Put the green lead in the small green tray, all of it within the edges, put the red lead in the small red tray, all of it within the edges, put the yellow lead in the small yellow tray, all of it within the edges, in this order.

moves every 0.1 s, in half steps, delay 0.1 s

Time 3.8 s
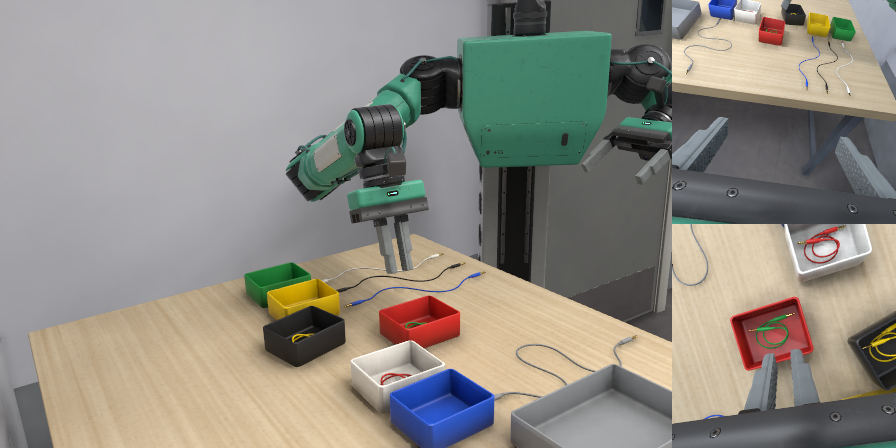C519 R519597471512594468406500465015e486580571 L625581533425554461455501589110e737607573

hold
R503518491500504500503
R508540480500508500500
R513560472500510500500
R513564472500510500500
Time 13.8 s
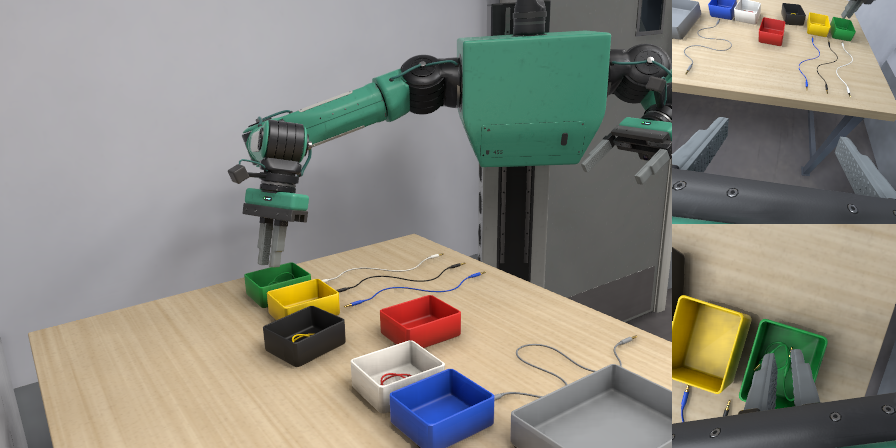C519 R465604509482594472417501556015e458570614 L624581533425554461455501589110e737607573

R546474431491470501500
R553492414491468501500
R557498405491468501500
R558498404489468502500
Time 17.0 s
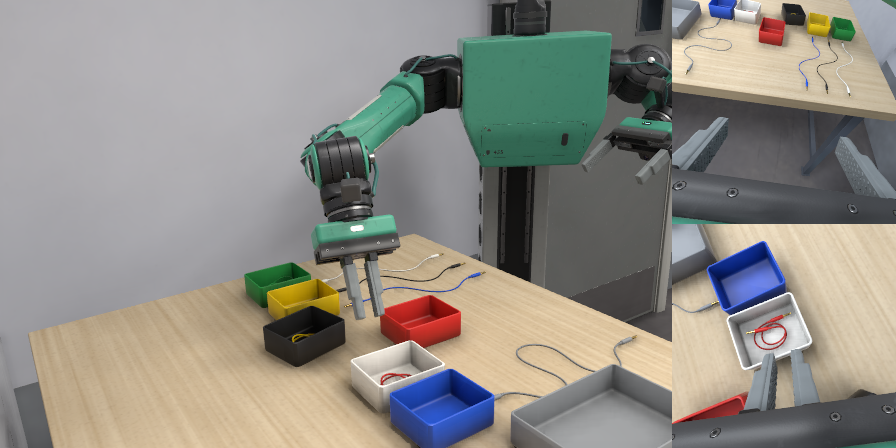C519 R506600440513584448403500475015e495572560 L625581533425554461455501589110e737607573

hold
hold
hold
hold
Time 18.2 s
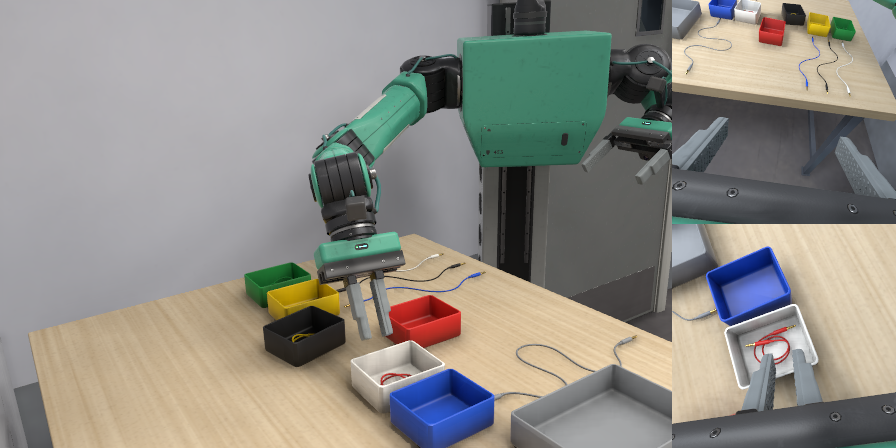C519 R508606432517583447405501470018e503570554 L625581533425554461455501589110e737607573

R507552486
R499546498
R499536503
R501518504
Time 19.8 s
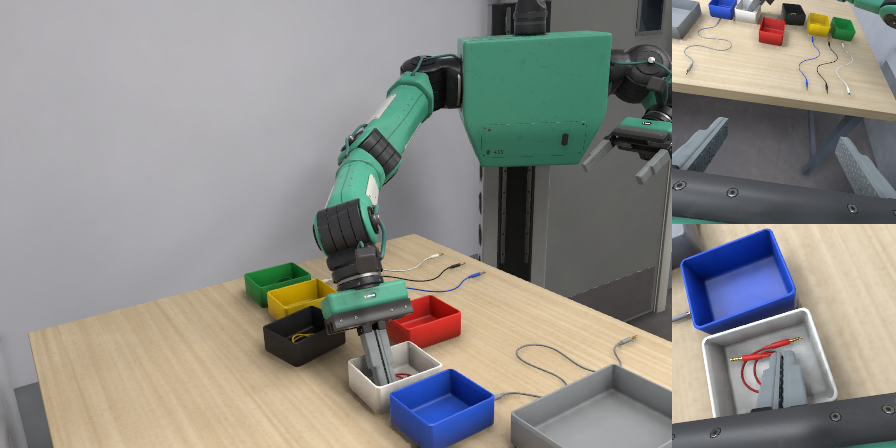C519 R509619427519582446406500466001e513570549 L625581533425554461455501589110e737607573

R499422503500504500500
R501412504502508499500
R499408503504518499500
R495410503509530499500
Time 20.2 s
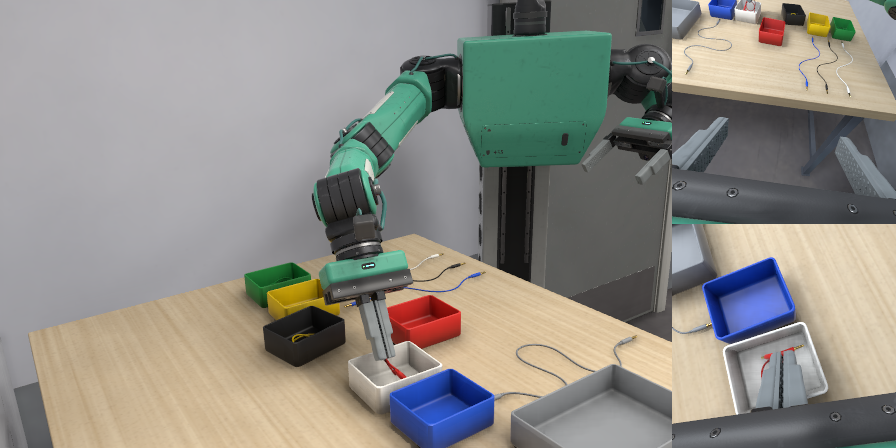C519 R509606427518583446405500469001e510566549 L625581533425554461455501589110e737607573

R496410505509536499500
R496412505509536499500
R497414507509536499500
R498418511509536499500
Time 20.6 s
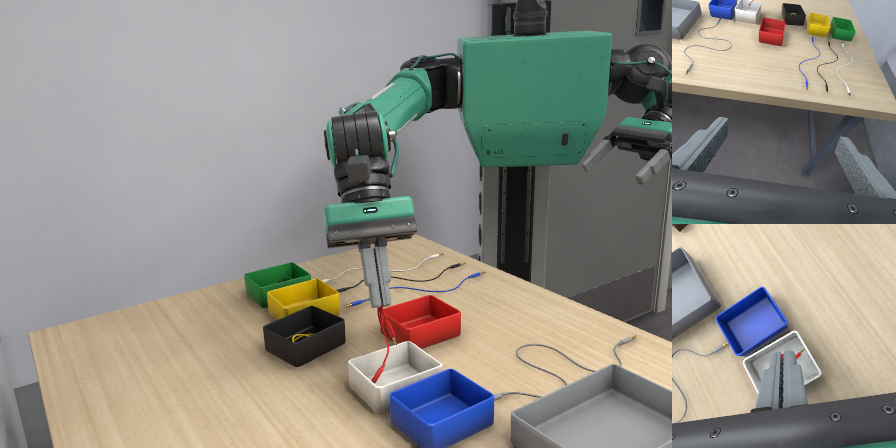C519 R509588427506586449400503492001e510556548 L625581533425554461455501589110e737607573

R505436526509536499500e512472492
R512458543511536498500
R519484562511536498500
R524498575510536501500
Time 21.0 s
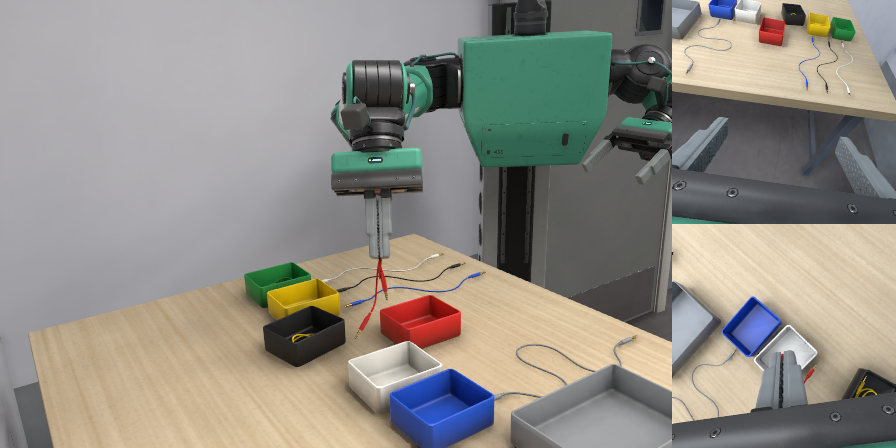C519 R509575432495589455402504518001e510550547 L625581533425554461455500589110e737607573

R526510586510536501500
R529510587511536498500
R527512580511532498500
R524510568509528499500
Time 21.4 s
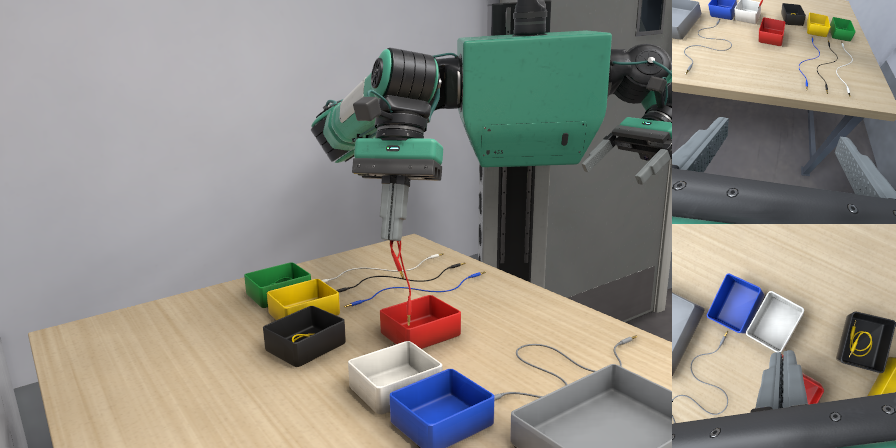C519 R515575448484592463410502544001e501557553 L625581533425554461455501589110e737607573

R519508554508522497500
R513506542506516498500
R507504524504508499500
hold
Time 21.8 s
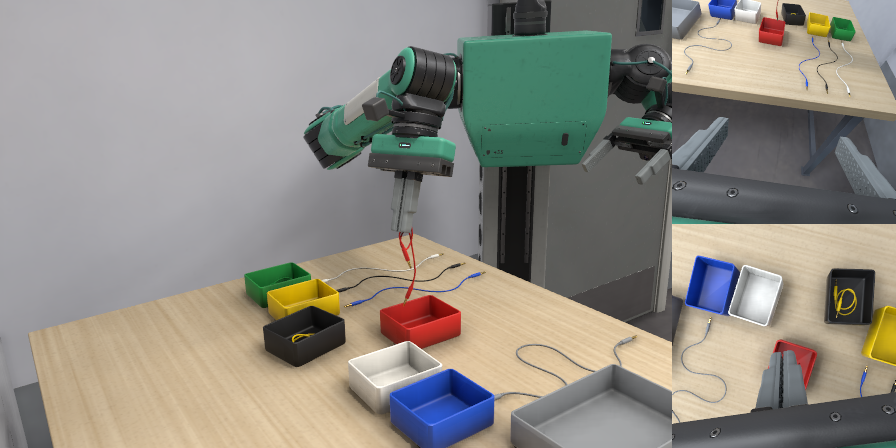C519 R519577459480594471419501558001e497560555 L625581533425554461455501589110e737607573

R502498503
hold
hold
R499498503
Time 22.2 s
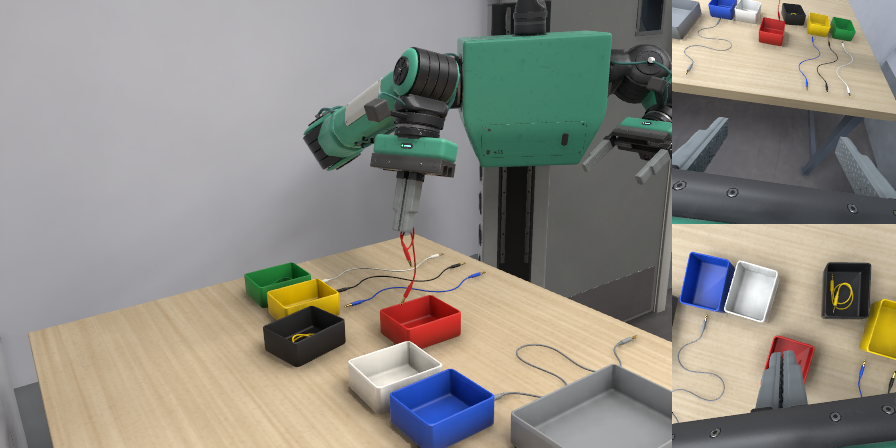C519 R519577460480594472419500559001e497561555 L625581533425554461455501589110e737607573

hold
hold
hold
hold
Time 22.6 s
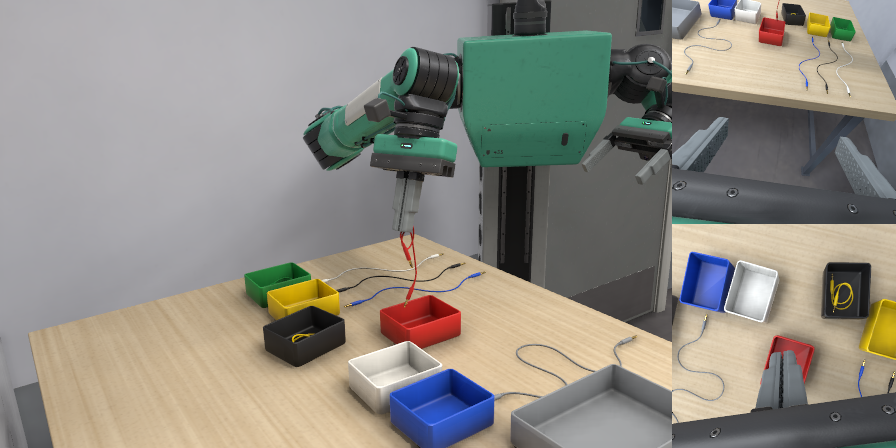C519 R519577460480594472419500559001e497561556 L625581533425554461455501589110e737607573

hold
hold
hold
hold
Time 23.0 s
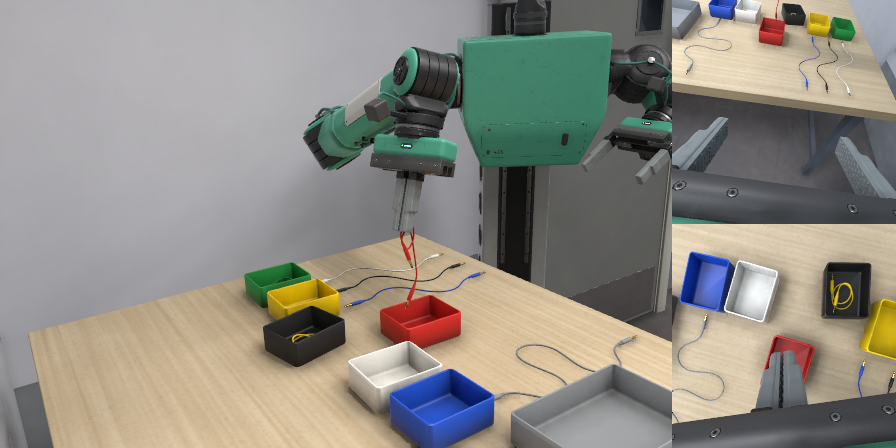C519 R519577460480594472419500559001e497561556 L625581533425554461455501589110e737607573

hold
hold
hold
R502524503e506522501
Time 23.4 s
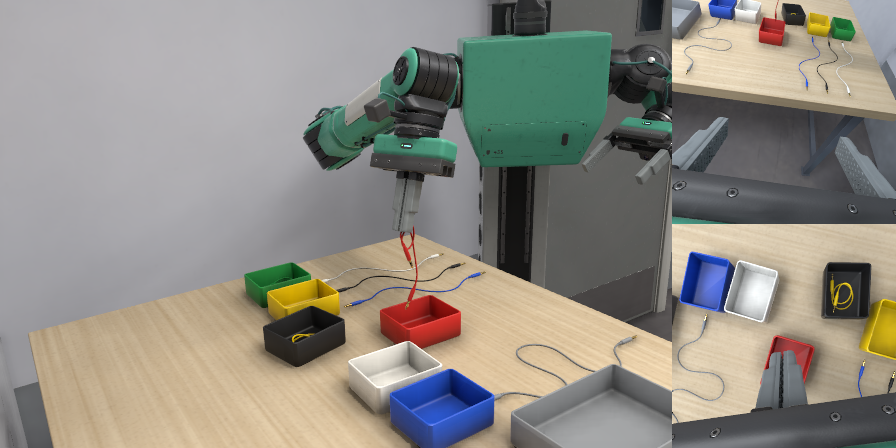C519 R519577460480594472419500559001e497561556 L625581533425554461455501589110e737607573

R501550504
R502570506
R503572508
R504576509
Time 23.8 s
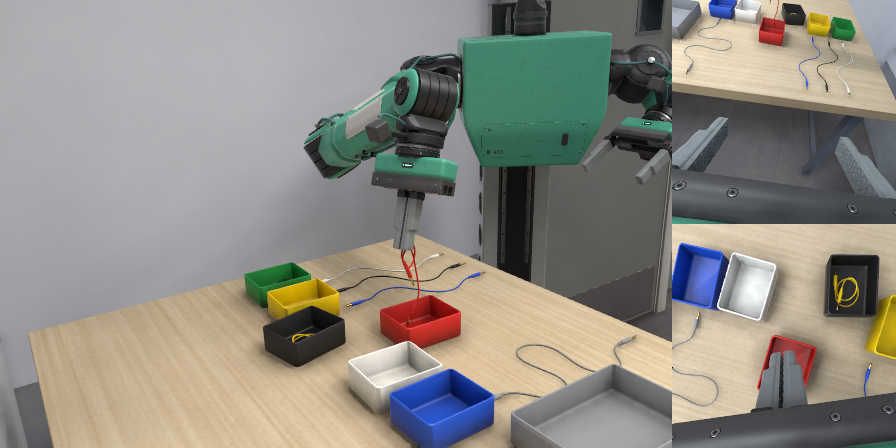C519 R519586461480594472419500559001e497566557 L625581533425554461455500589110e737607573

R505576511
R505574511
R507570510
R504558507
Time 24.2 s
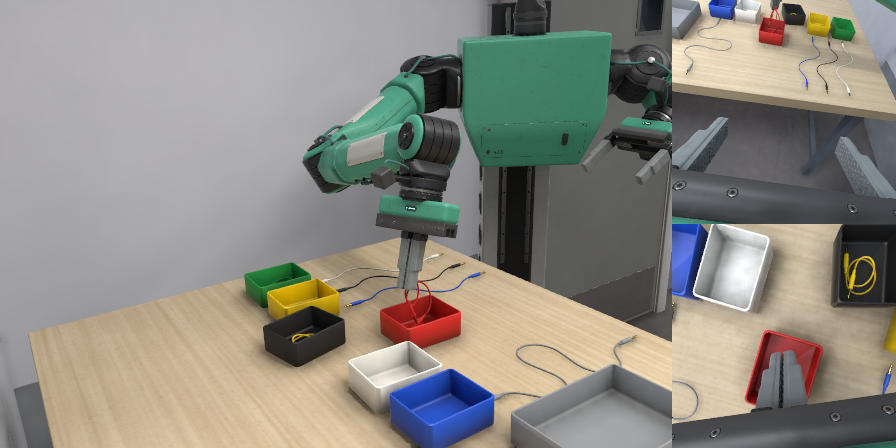C519 R520602462480594472419500559001e496574560 L625581533425554461455501589110e737607573

R503548505
R502540503
R499538503
R499522503
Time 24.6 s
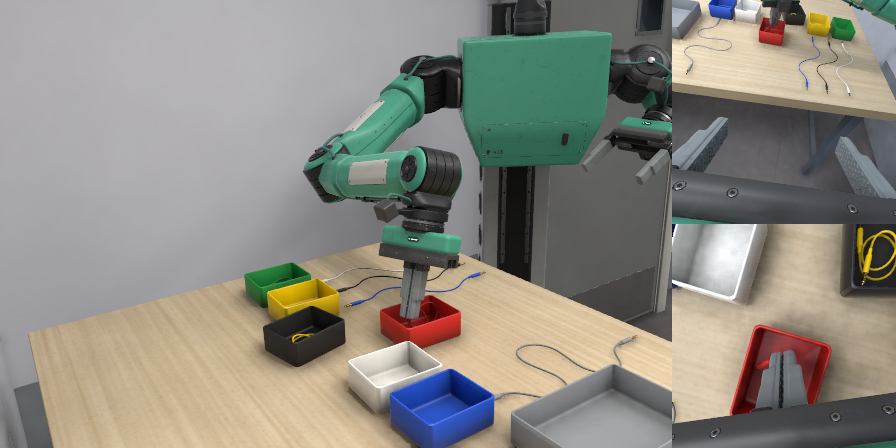C519 R521614463480594472419500559001e496579562 L625581533425554461455501589110e737607573

hold
hold
hold
hold
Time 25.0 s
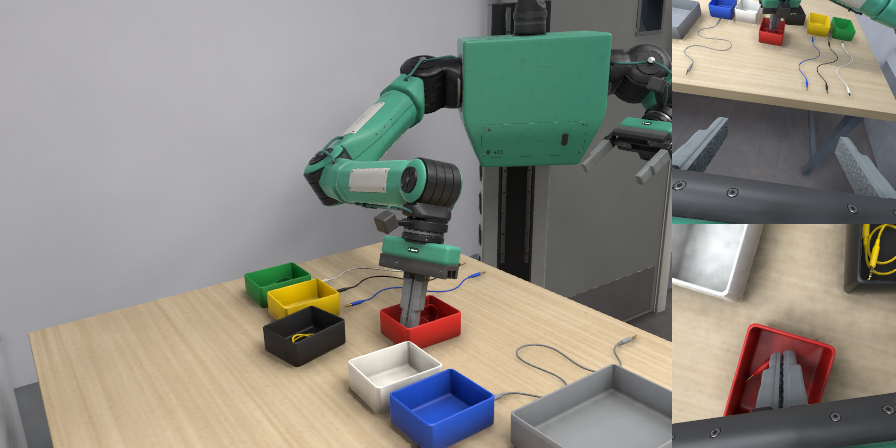C519 R521617463480594472419500559001e496581563 L625581533425554461455501589110e737607573

hold
hold
hold
R500498500500500500514
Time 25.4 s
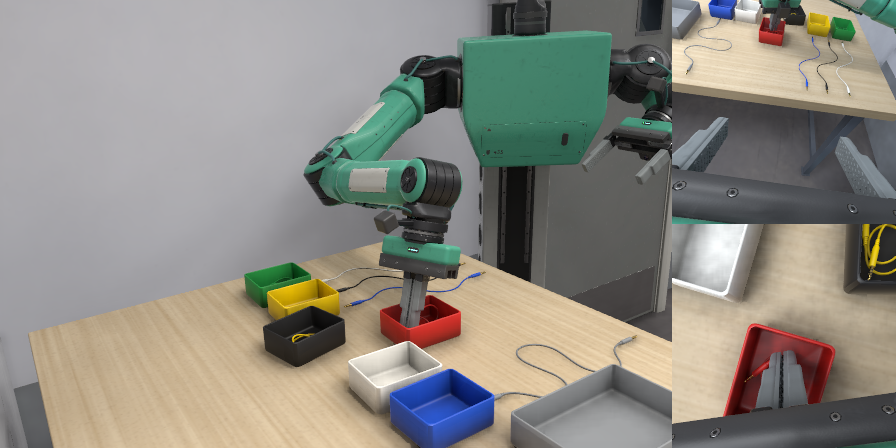C519 R521617463480594472419500559001e496581563 L625581533425554461455501589110e737607573

hold
R501498502
hold
R501484504
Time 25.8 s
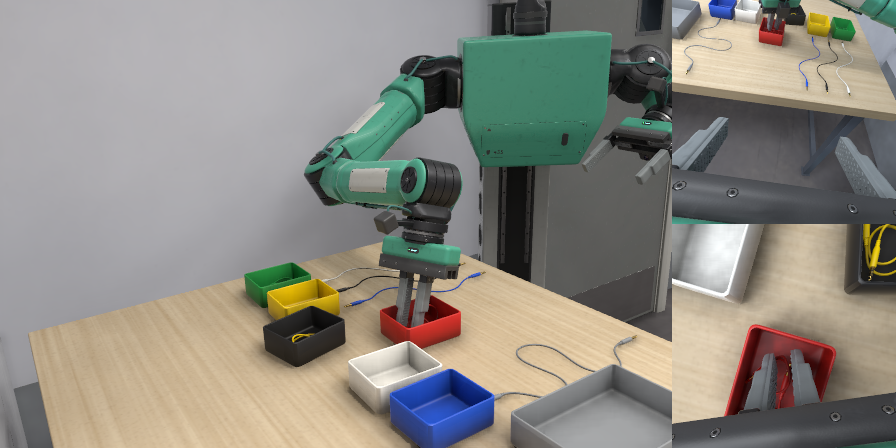C519 R521617463480594472419500559015e496581563 L625581533425554461455501589110e737607573

R503460508
R507434510500496500500
R511422512500486500500
R502424511500476500500
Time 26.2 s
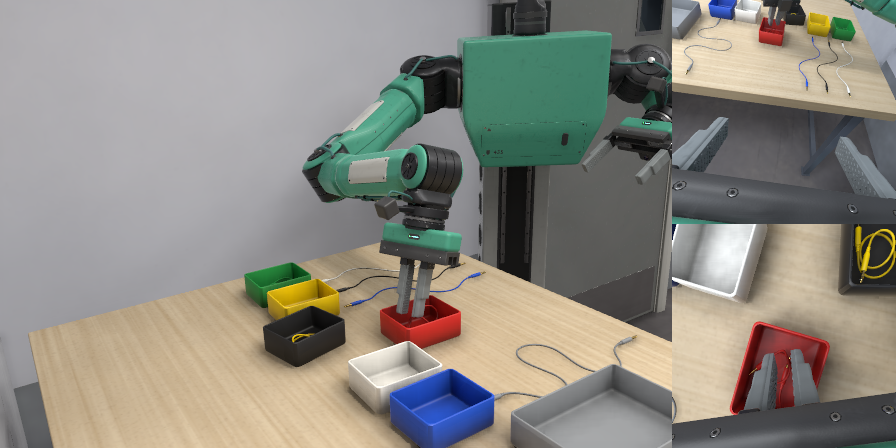C519 R522610464480594472419500558015e495578562 L625581533425554461455501589110e737607573

R482438509500468500500
R466458506499464498500
R459478503499462498500
R453492502500462500500
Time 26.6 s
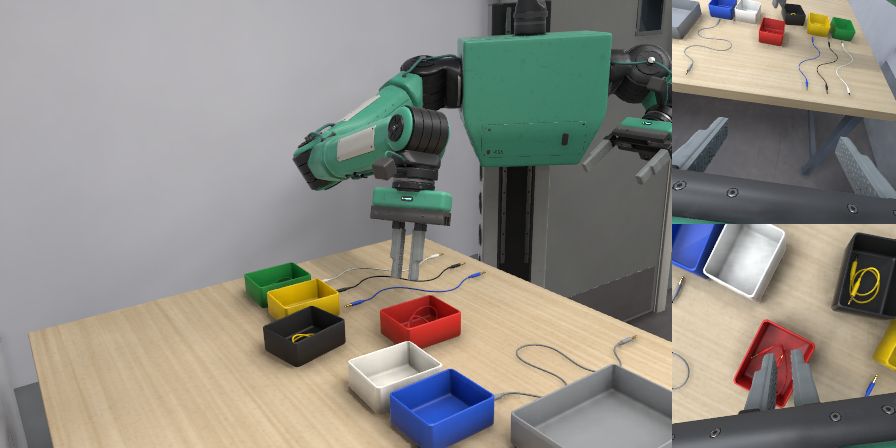C519 R519597465486594468408500540015e489572564 L625581533425554461455501589110e737607573

R443498502500462500500
R436498502499462498500
R433498501499462498500
R433498501498464501500
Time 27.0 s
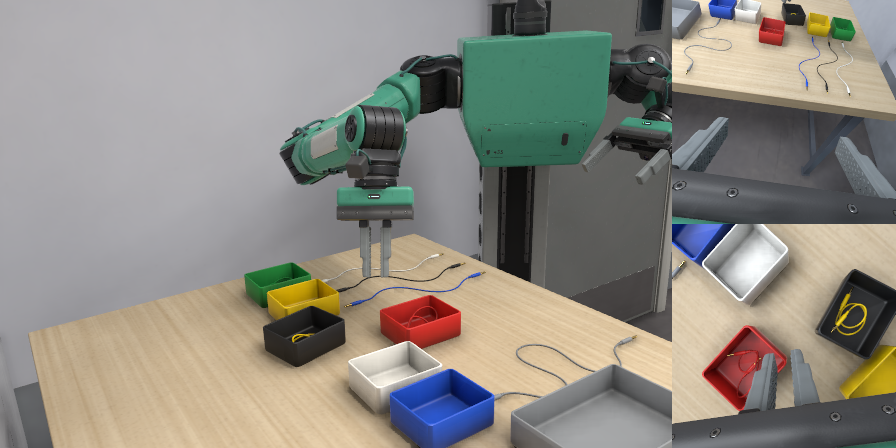C519 R508596465496594465401501513015e483571570 L625581533425554461455501589110e737607573

R435498503498464501500
R435498503499462498500
R433498504499462498500
R437500503498462501500
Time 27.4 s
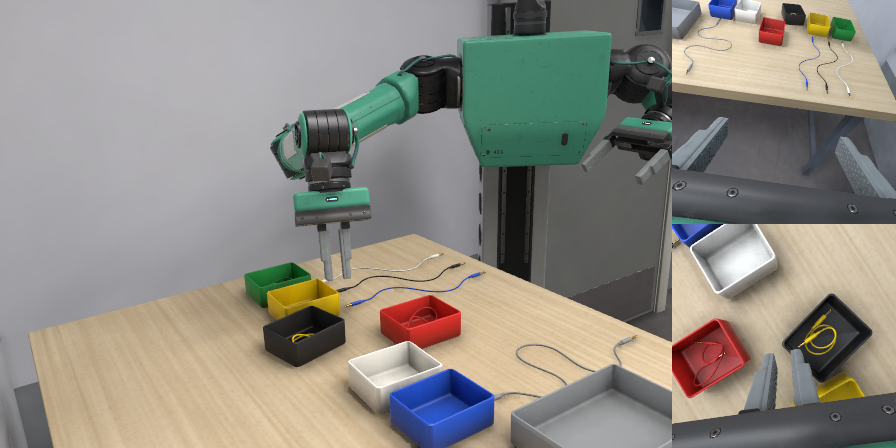C519 R494596466506593465401501486015e478569574 L625581533425554461455501589110e737607573

R442500503498462501500
R452500503498462501500
R463500503500464500500
R467506501500470500500
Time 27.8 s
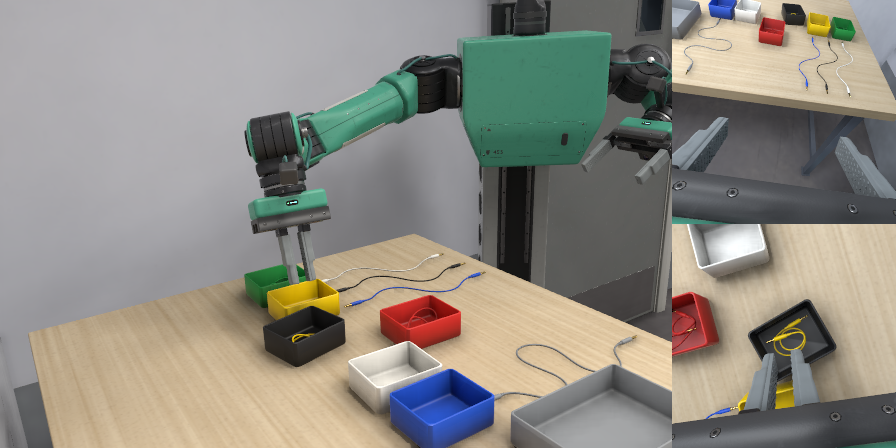C519 R481597466515593467409500460015e477567575 L624581533425554461455501589110e737607573

R466516496
R471520496
R484510498
hold
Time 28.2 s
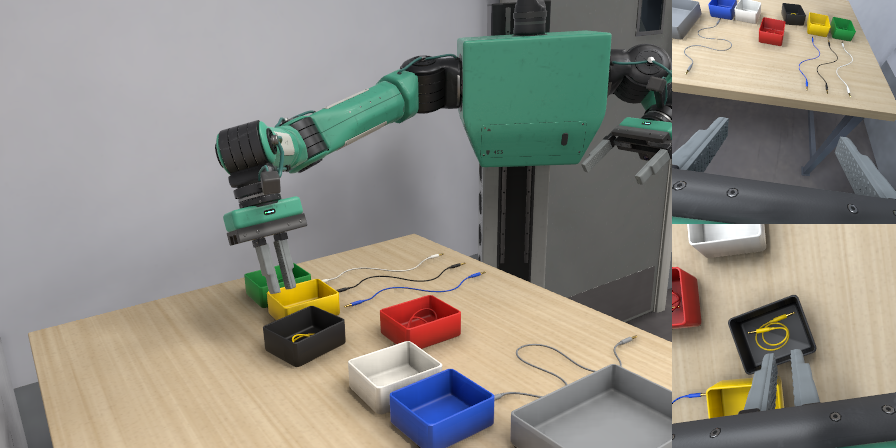C519 R474600465519593469415500448015e479565573 L624581533425554461455501589110e737607573

hold
hold
hold
hold
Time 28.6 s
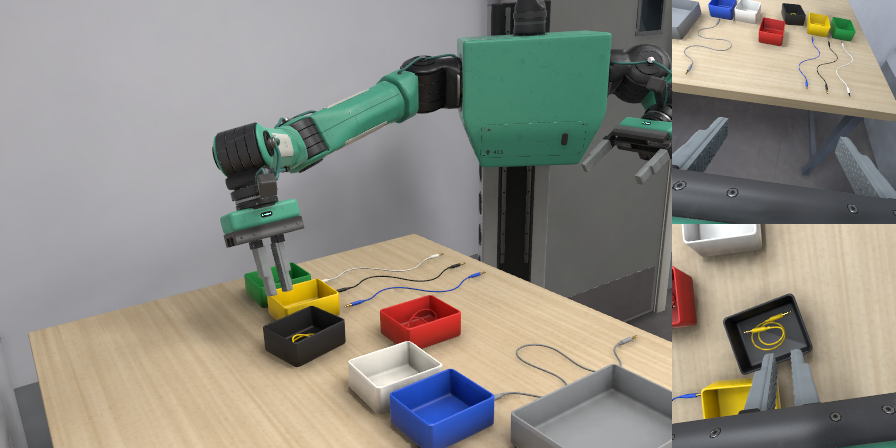C519 R473600465519593469415500448015e479565573 L624581533425554461455501589110e737607573

R501498502
hold
hold
hold
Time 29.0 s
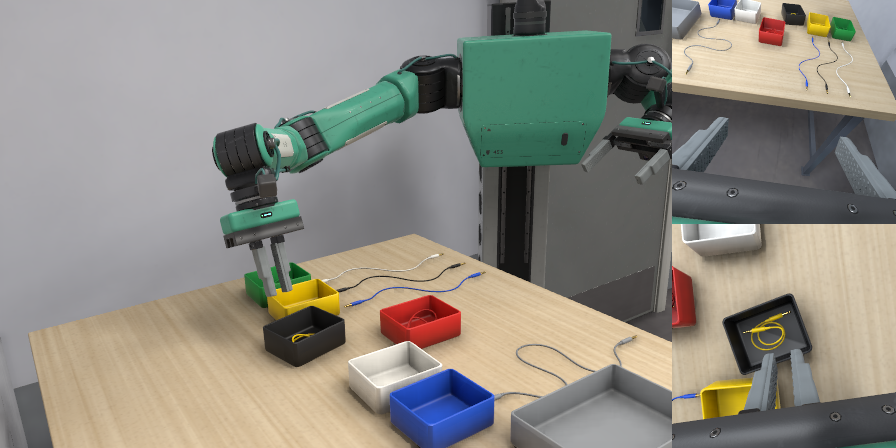C519 R473601465519593469415500448015e479565573 L624581533425554461455501589110e737607573

hold
hold
hold
hold
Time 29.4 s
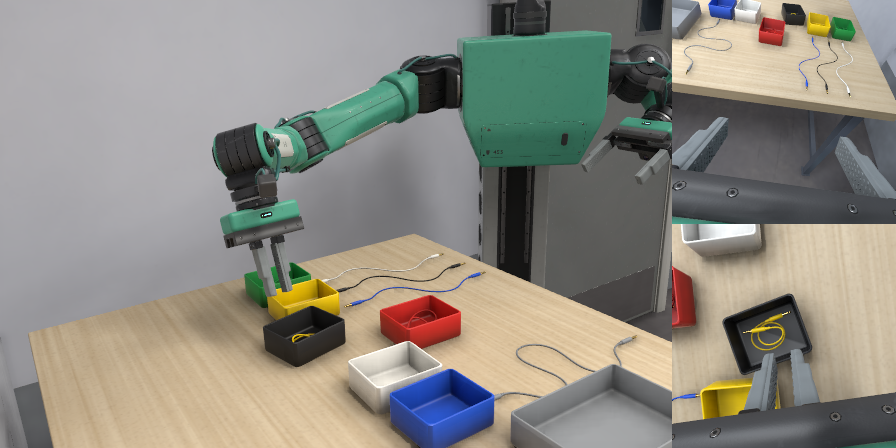C519 R473601465519593469415500448015e479565573 L624581533425554461455501589110e737607573

hold
hold
hold
hold
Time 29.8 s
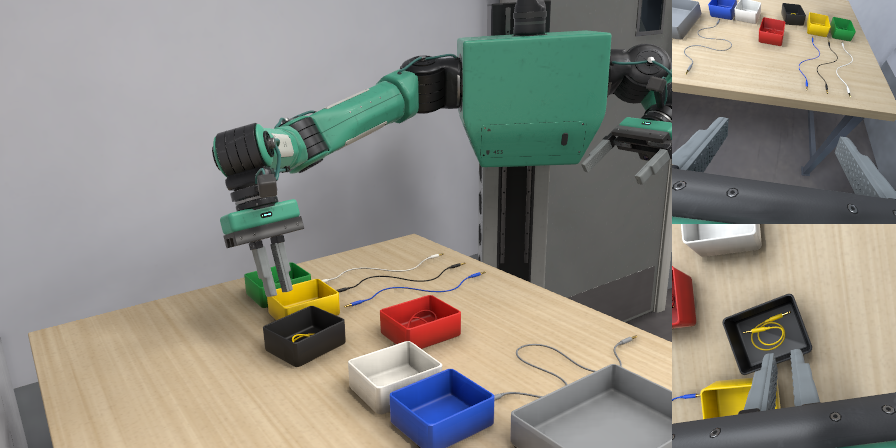C519 R473601465519593469415500448015e479565573 L624581533425554461455501589110e737607573

R511516491500502500506
R522534478498506501500
R528550474498506501500
R525554476497506499500
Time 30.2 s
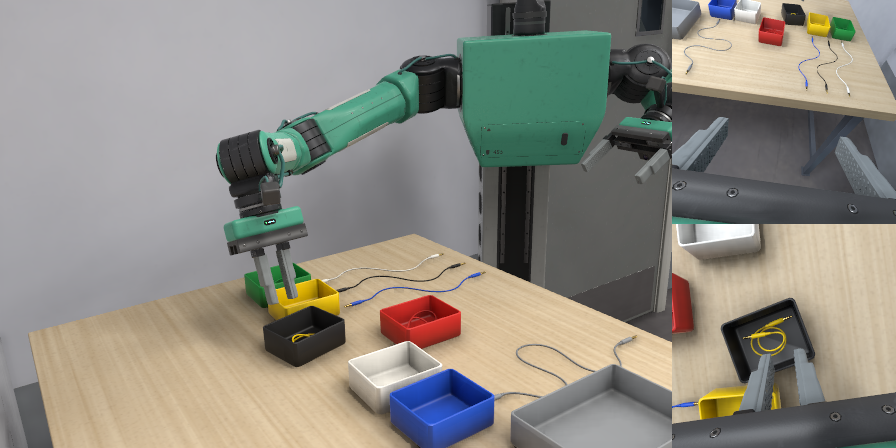C519 R475604462518593469414500449021e481566571 L624581533425554461455501589110e737607573

R514552486499506498500
R507546496
R501540502
R502532503
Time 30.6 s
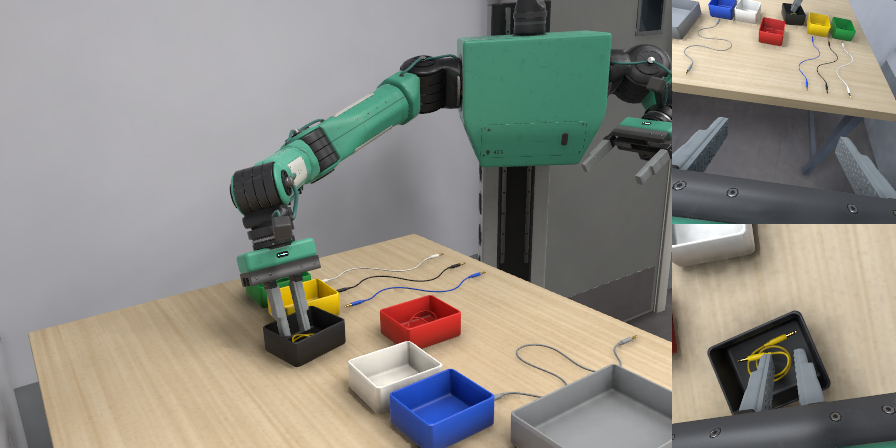C519 R478615459518593467412500453021e484571569 L624581533425554461455501589110e737607573

R502516503
hold
hold
R501500502501500502479
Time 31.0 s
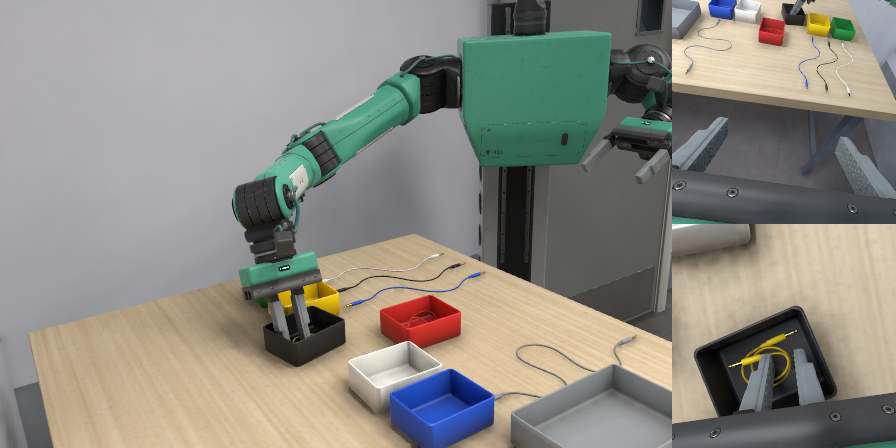C519 R479620459518593467412500453021e485573569 L625581533425554461455501589110e737607573

hold
hold
hold
hold
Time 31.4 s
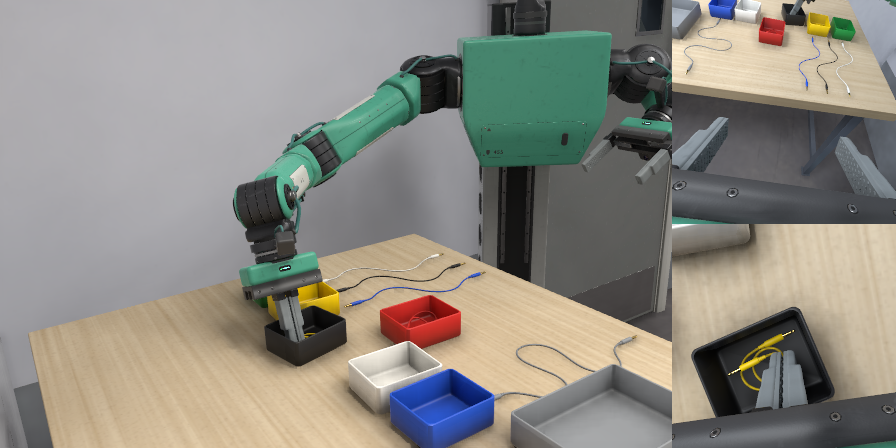C519 R479620459517593468412500453001e485572569 L625581533425554461455501589110e737607573

hold
hold
hold
hold
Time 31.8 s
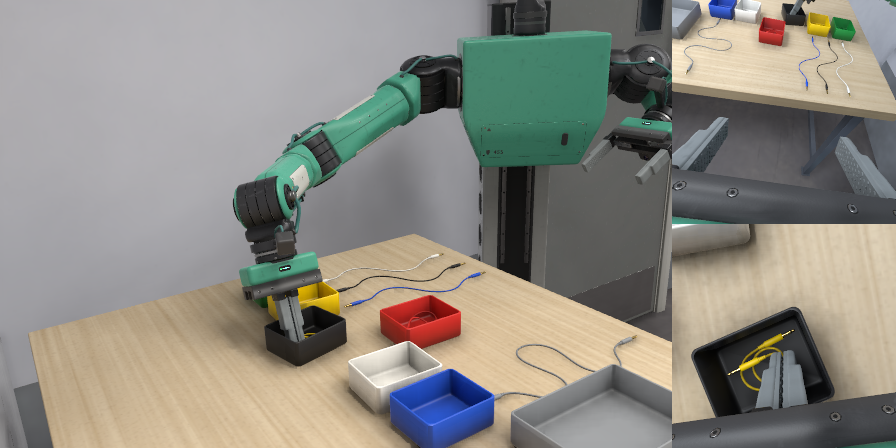C519 R479620459517593468412500453001e485572569 L625581533425554461455501589110e737607573

R501498502
R501478502
R501454502
R501428502e501480494
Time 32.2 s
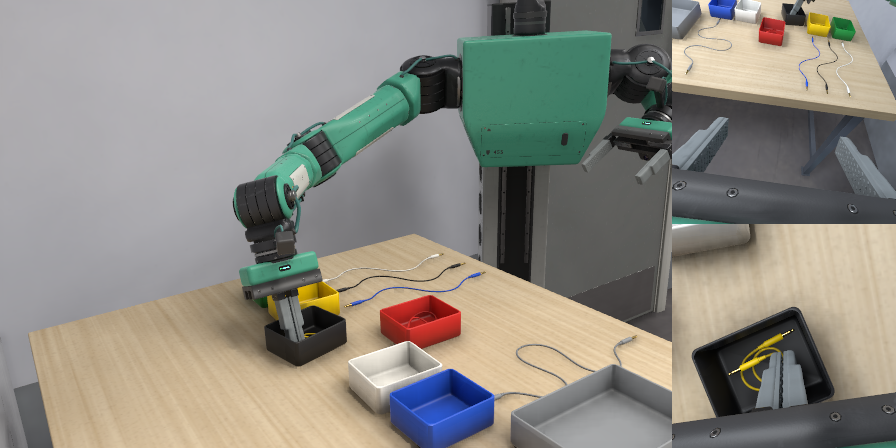C519 R479619459517593468412500453001e485572569 L624581533425554461455501589110e737607573

R501416502500506500500
R499416503500518500500
R498418501500528500500
R497422502502534499500
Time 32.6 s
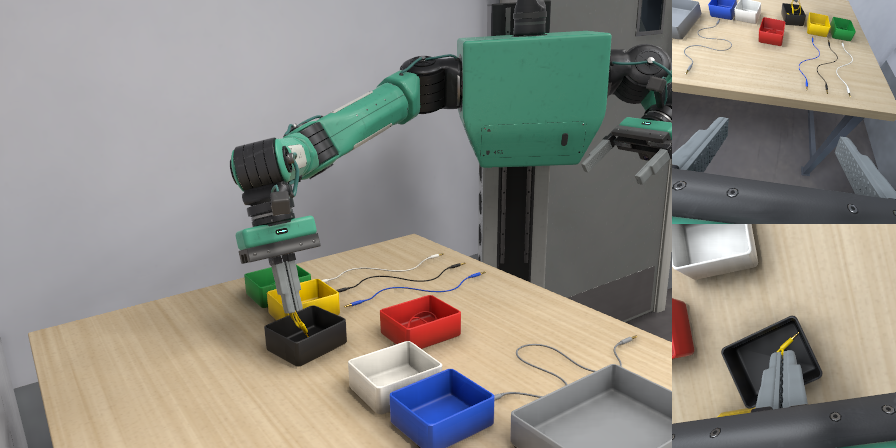C519 R478603459515593467409500458001e483567568 L624581533425554461455501589110e737607573

R498422501502536499500
R498422501503536501500
R498422501501536502500
R500432507501536502500
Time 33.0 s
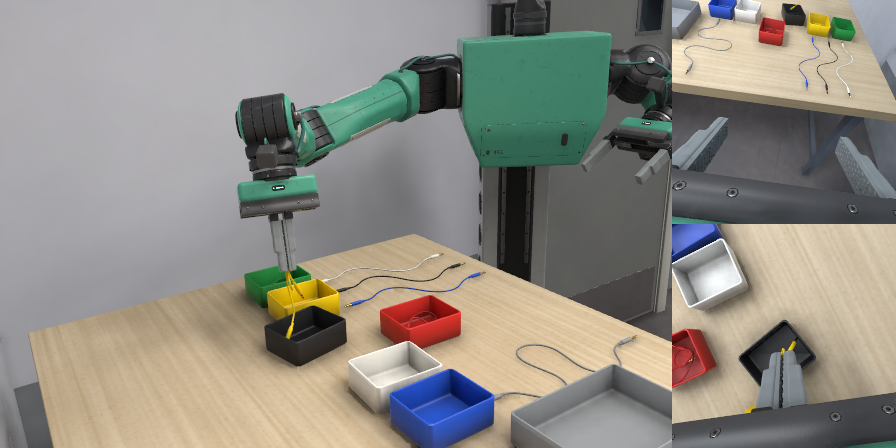C519 R478587459507593465402501482001e482560568 L624581533425554461455501589110e737607573

R499444517501536502500
R497462535500536500500
R499478553502536499500
R499496568503534501500
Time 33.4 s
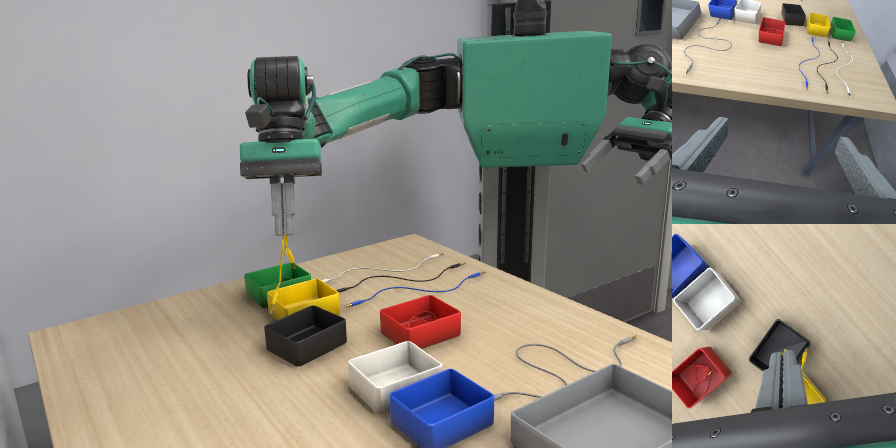C519 R477576462497594465400500508001e480556569 L625581533425554461455500589110e737607573

R502504571503534501500
R501508567502532499500
R501508559502526499500
R501506548502520499500
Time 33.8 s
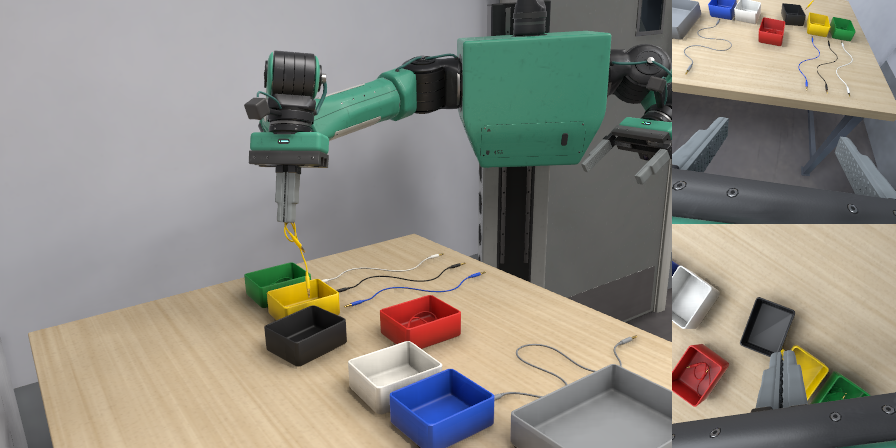C519 R477576476489594468405500532001e472559579 L624581533425554461455501589110e737607573

R502504535502516499500
R503502519
hold
hold
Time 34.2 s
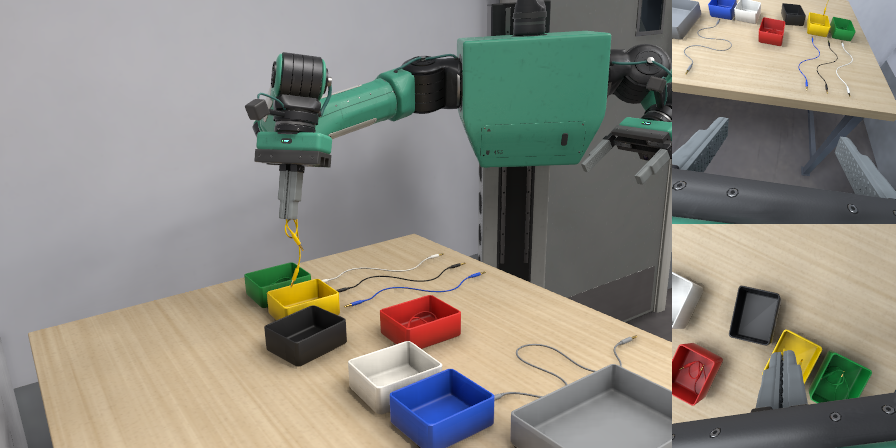C519 R477577483486594470410501543001e469561584 L624581533425554461455501589110e737607573

hold
hold
hold
hold
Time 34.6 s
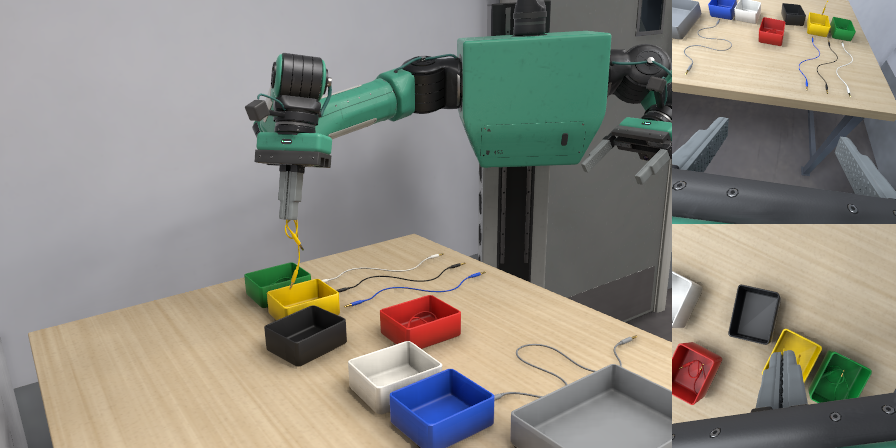C519 R477577483486594470410501543001e469561584 L624581533425554461455501589110e737607573

hold
hold
hold
hold
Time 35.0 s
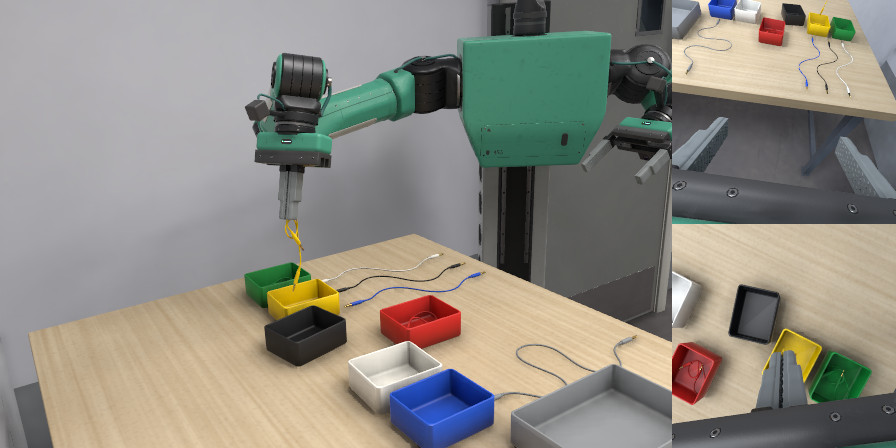C519 R477577483486594470410501543001e469561584 L624581533425554461455501589110e737607573

hold
hold
hold
hold
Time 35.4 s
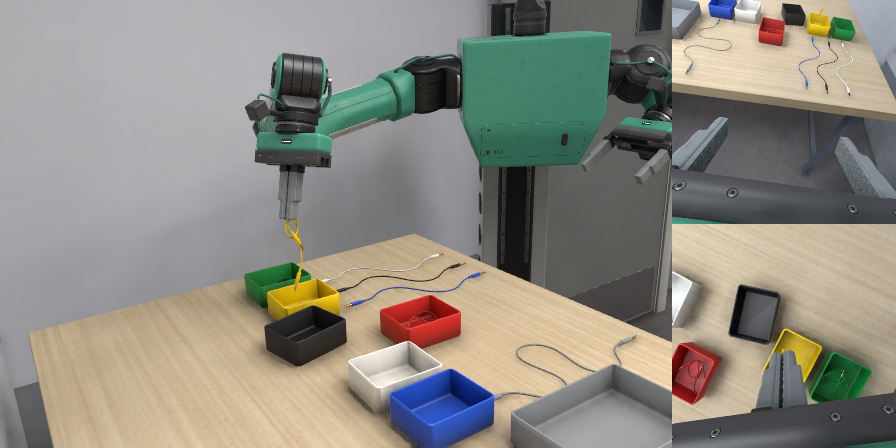C519 R477577483486594470410501543001e469561584 L624581533425554461455501589110e737607573

hold
hold
R501524502
R502550503501502502500
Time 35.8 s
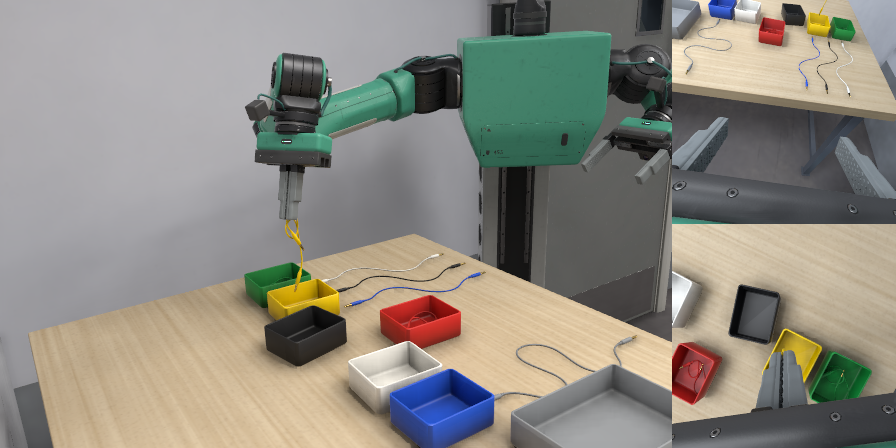C519 R477577483486594470410501543001e469561584 L624581533425554461455501589110e737607573

R502568503
R502572503
R503576508
R505576511
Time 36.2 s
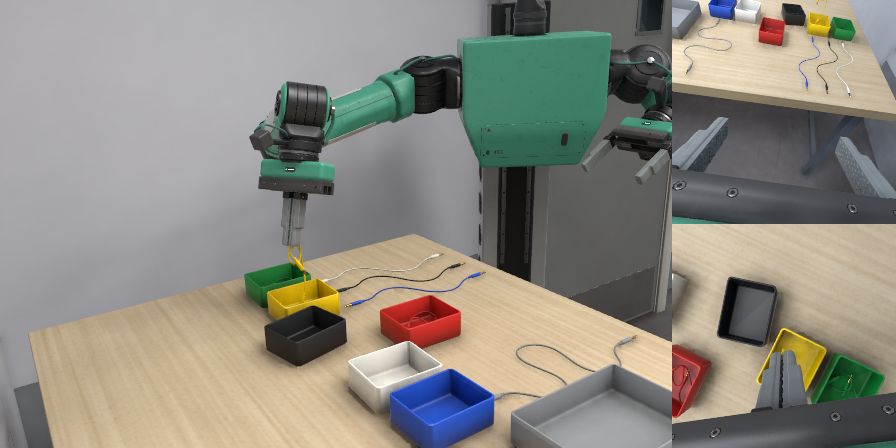C519 R477588483485594471410500544001e468566587 L624581533425554461455501589110e737607573

R505572511
R505568511
R503558508
R503548505
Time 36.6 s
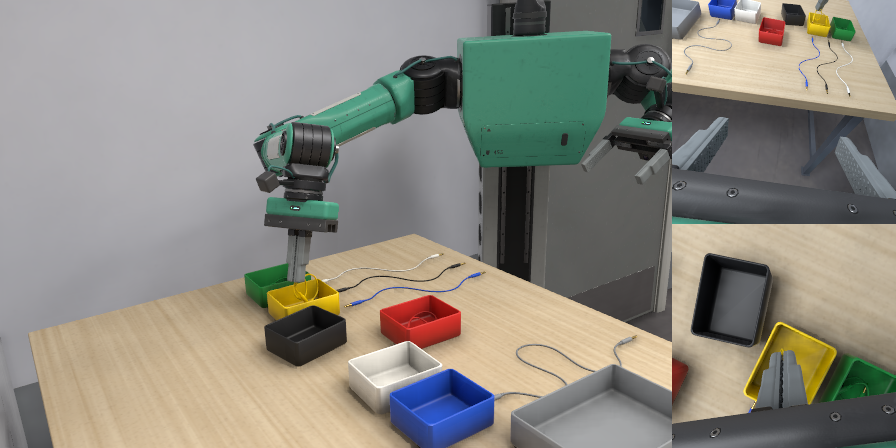C519 R478606485485594470410500544001e468572591 L624581533425554461455501589110e737607573

R504540502
R502536503
R501520502
hold
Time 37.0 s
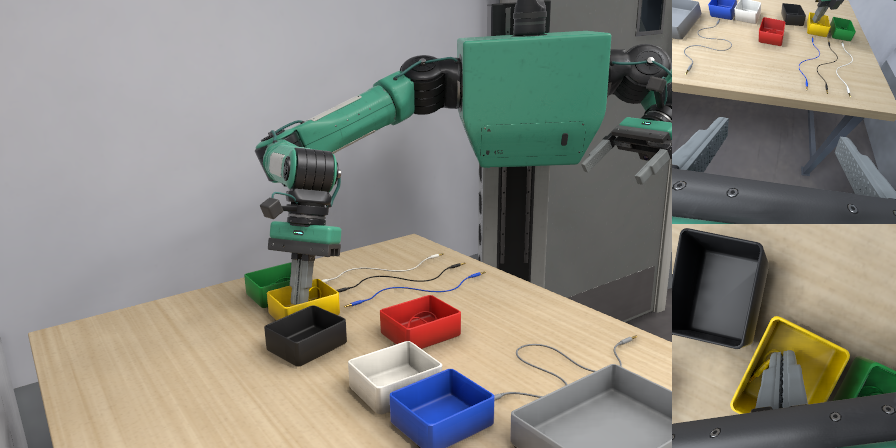C519 R478616485485594471410500544001e468575592 L624581533425554461455501589110e737607573

hold
hold
hold
hold
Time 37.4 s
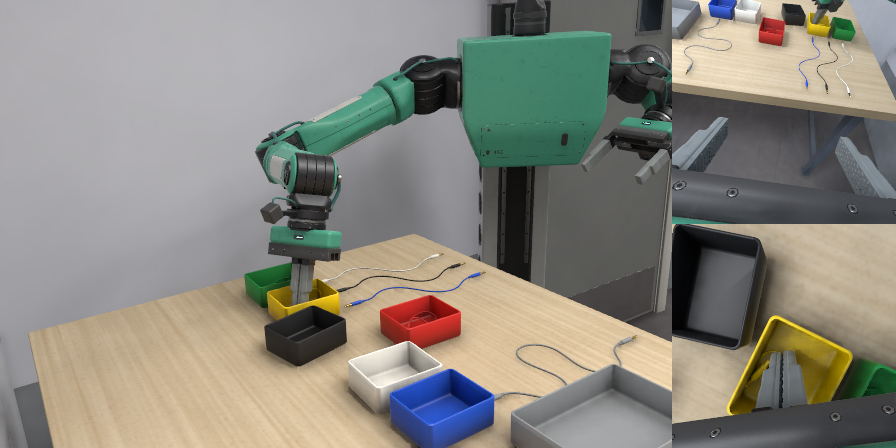C519 R478617485485594471410500544001e468575592 L624581533425554461455501589110e737607573

hold
hold
R501498502498500501514
hold
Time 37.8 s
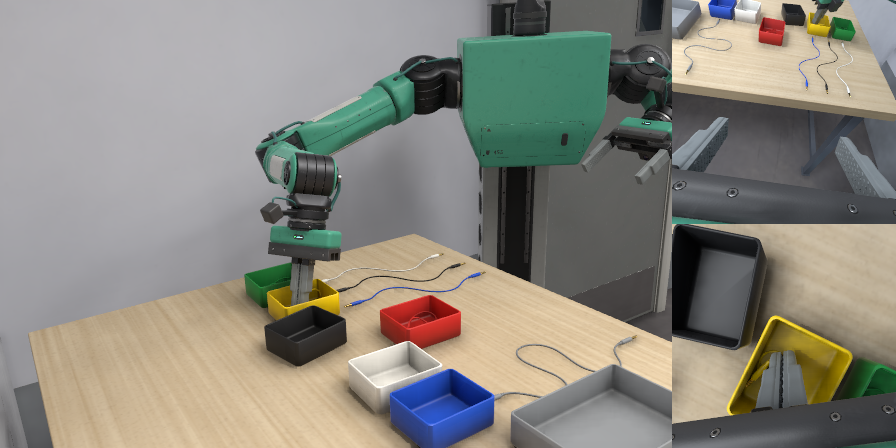C519 R478617485485594471410500544001e468575592 L624581533425554461455501589110e737607573

R501498502500500500500
hold
R502488503
R503462508
